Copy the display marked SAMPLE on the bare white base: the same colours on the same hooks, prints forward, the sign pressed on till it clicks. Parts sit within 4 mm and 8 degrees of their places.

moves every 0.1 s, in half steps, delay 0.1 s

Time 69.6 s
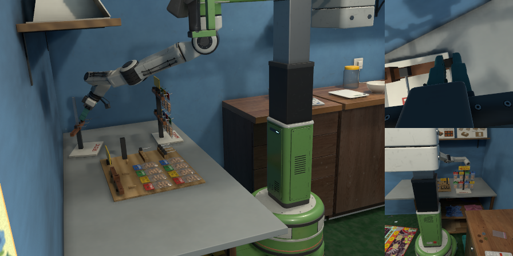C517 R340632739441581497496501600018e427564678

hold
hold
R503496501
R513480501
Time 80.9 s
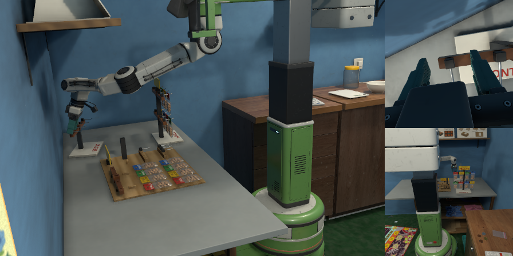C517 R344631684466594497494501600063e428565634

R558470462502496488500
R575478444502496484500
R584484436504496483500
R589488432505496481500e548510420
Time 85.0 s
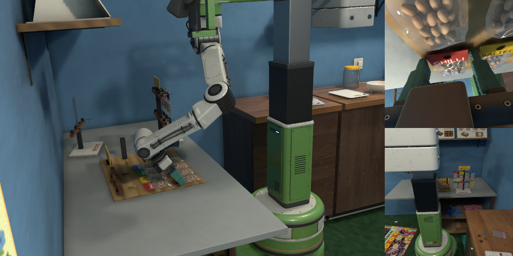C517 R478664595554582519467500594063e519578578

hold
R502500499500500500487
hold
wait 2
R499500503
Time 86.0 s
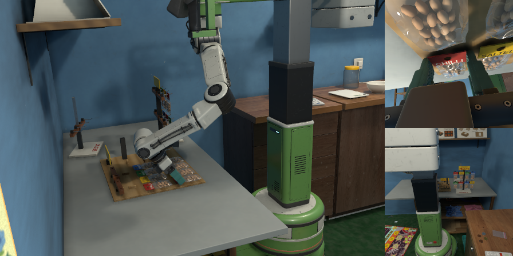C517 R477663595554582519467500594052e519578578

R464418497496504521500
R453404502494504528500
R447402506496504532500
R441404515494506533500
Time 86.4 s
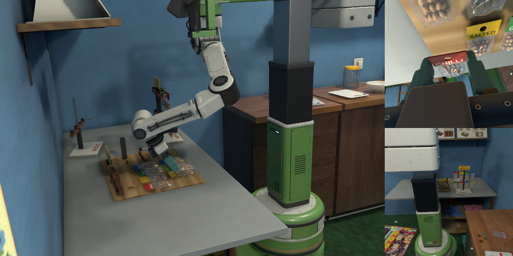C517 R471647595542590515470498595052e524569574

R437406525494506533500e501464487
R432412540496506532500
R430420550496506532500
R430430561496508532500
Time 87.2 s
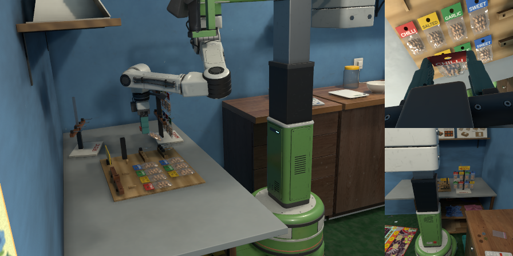C517 R442614615498600505481494598052e514562571

R437482596497506520500e406512512
R439490600497506520500e399516521
R442496601499508518500
R442500601499508518500
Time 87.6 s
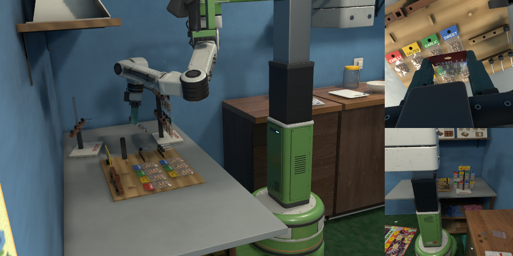C517 R428610635483598504487494599052e494564573

R439502600499506518500
R436506599497506520500e401516553
R433510596496504523500e407514557
R432516592497504525500e415516562
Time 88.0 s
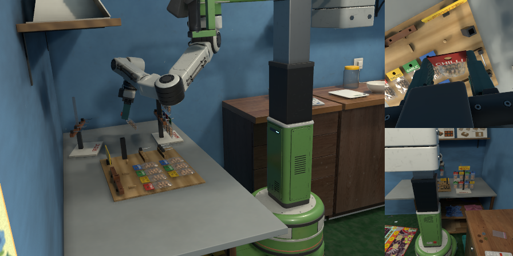C517 R415611657470595503493495600052e471568583

R427520587497504525500e425518565
R424524584496502527500e433518568
R421528582497502529500e441520569
R419532578496500532500e450522570
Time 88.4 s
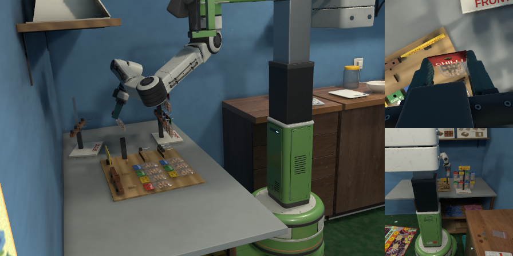C517 R400615676453588501496496600052e454572597

R416534570496500532500e456522572
R415538569495500535500e464524571
R413542563495498535500e469528573
R415544556495498535500e477528572
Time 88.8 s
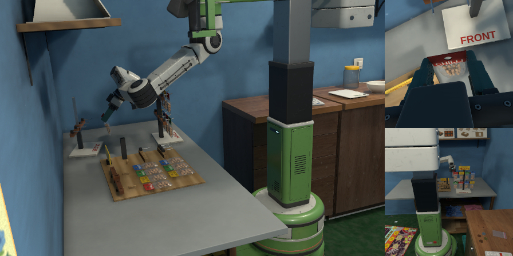C517 R382622692434575499497499600052e444576613

R419544546496498532500e483526565
R431538532497498525500e488520555
R448528515499498513500e492510533
R466516501499500507500
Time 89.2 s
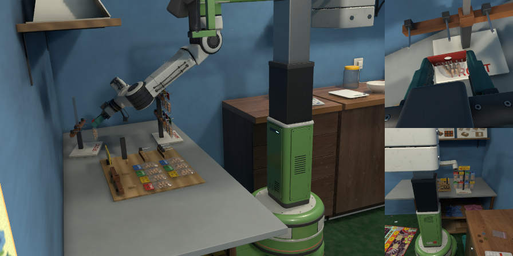C517 R365631703420559496495501600052e440582627

hold
R497502497
hold
hold
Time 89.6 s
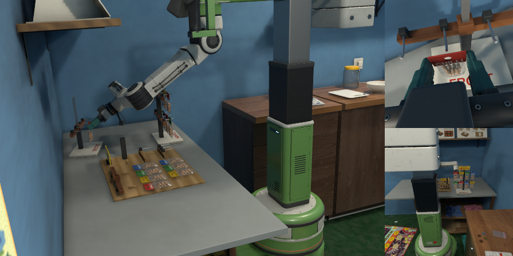C517 R361633703418557495495501600052e439582630

hold
hold
R499498498
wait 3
R489502500502498499500
R480506499
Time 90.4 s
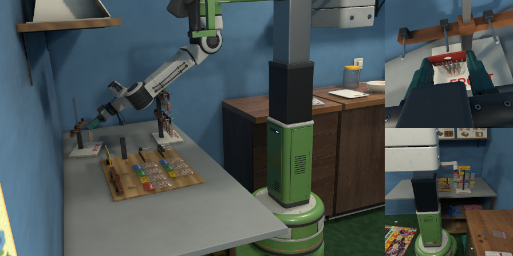C517 R360633703418557495495501600052e439582629

R478508498
R480508497
R477506501
R476506499
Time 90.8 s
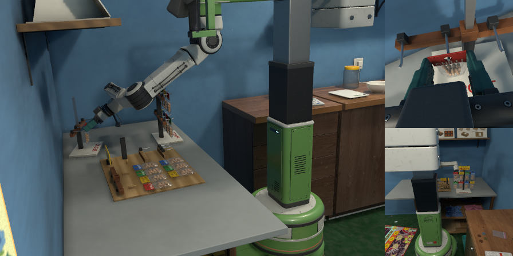C517 R355635703418557495494501600052e438582631

R480506499
R487508499500500500497
hold
hold
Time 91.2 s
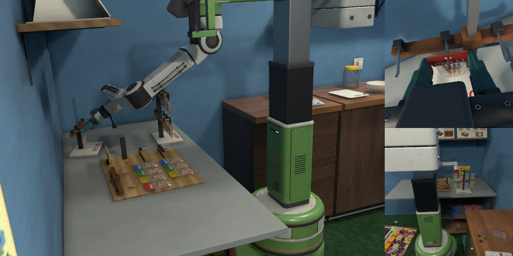C517 R351637703418557495494501600055e438582633

R500500500500500500494
R500500500
hold
hold
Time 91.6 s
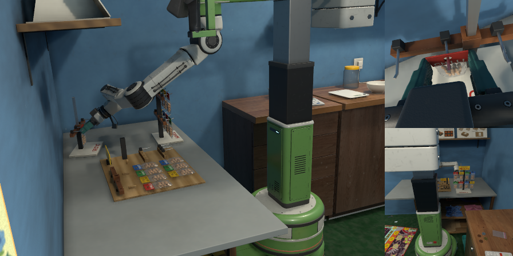C517 R351637703418557495494501600056e438582633

R500498500500500500510
R500498500500500500507
hold
hold
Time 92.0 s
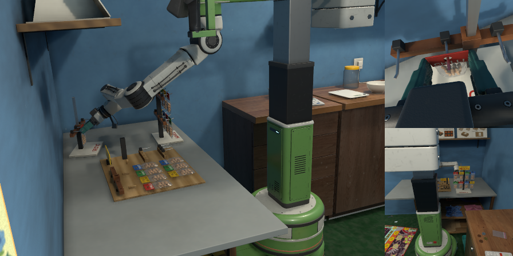C517 R351637703418557495494501600057e438582633

hold
hold
R502500499
R513492501e499494492
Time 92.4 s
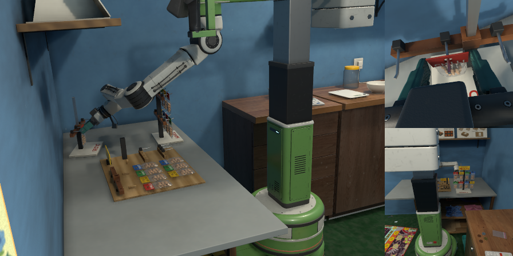C517 R351637703418557495494501600064e438582633

R530480501
R545470499501500497500
R553468494501498493500
R563470479504498483500e510490461
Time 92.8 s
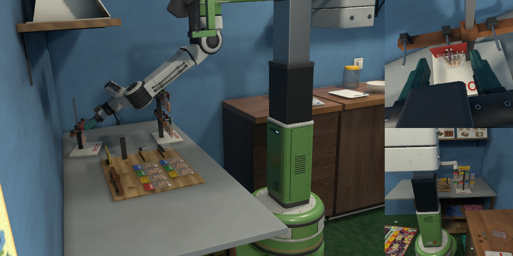C517 R359632702419558495494500600064e438581630

R572476465506496472500e514486449
R576478454505494465500e518488448
R578480453507494463500e522490448
R580484453507494463500e525492449
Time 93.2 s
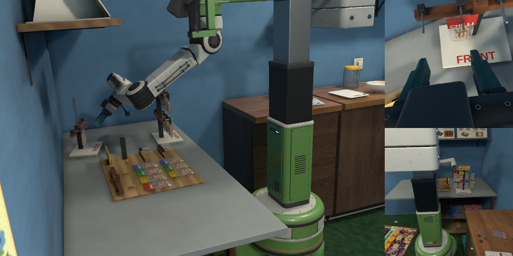C517 R374627695432574496491498600064e442579620

R582492452507496463500e529498454
R582502452508494460500e534504456
R582512452508494460500e539510458
R582526452508494462500e544516461
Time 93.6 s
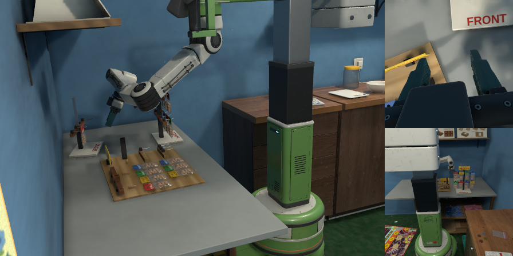C517 R391626685455589498486495599064e448579610

R583536454508494462500
R582544452506494461500
R585552453506496461500
R585552453508496460500
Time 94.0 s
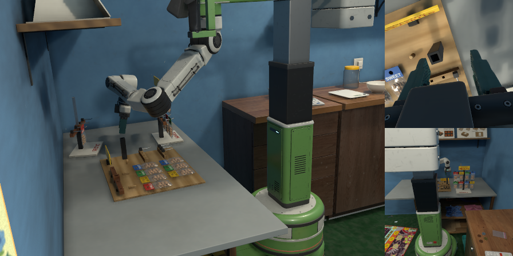C517 R409634675481598502481495598064e458583602

R585550453508494462500
R583544454507494463500e559514474
R583538454506494461500
R582530452508494460500
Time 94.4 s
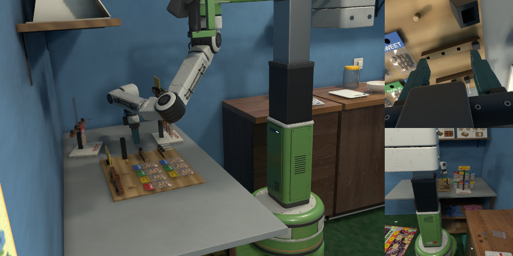C517 R427644665508599507476495597064e472588596

R583524454508494462500
R583518454507496463500
R583514454507496463500e542494477
R579514455507494463500e529476469
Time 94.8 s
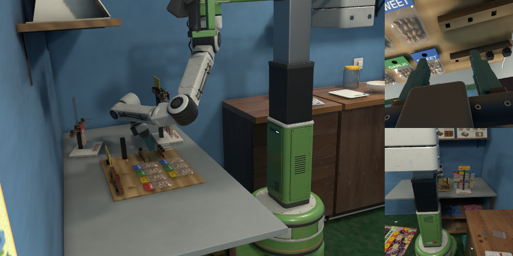C517 R445649655534593513471497596064e484590592

R573516457505494465500e526480474
R554524468505496474500
R529532482503498486500
R510524494
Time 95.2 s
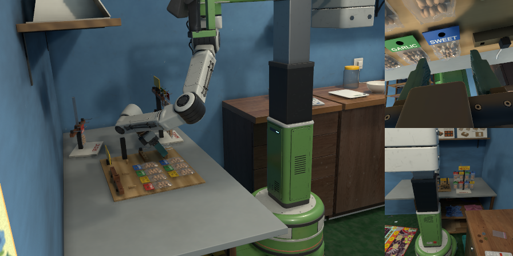C517 R458654647553583519467500594064e491588587

R502510499499500498500
R500502500
hold
hold
R500512500
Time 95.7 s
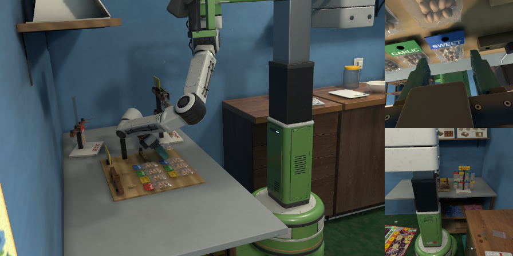C517 R459656646554582519467500594064e492589588

R502528499
R504536500
R503534501
R500524500
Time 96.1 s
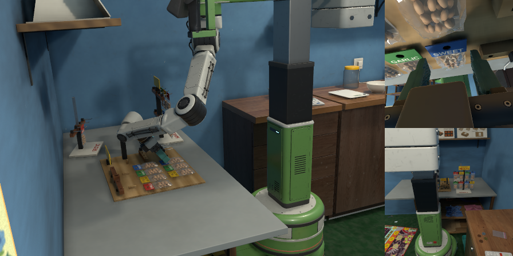C517 R459661646554582519467500594064e492590589

hold
R500502500500500500500
hold
hold
hold
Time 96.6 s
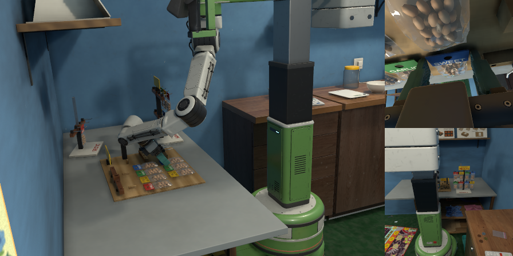C517 R459664646554582519467500594064e492591590

hold
hold
R501498502
hold
hold
R500500500500500500486
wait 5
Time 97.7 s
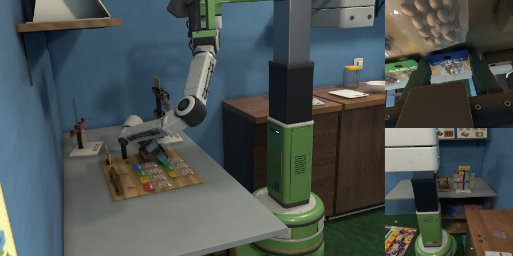C517 R459664647554582519467500594057e492592590

hold
R496484501501500502500
R493462503500502504500
R477438507497502514500
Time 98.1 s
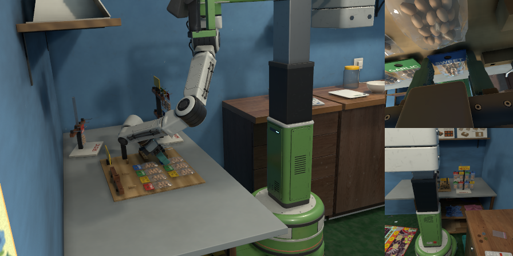C517 R459663647554582519467500594051e492591590

R460420514495504526500e485466478
R449408518494506533500e476460477
R447404519492506533500e469462482
R446404522493504535500e462464487
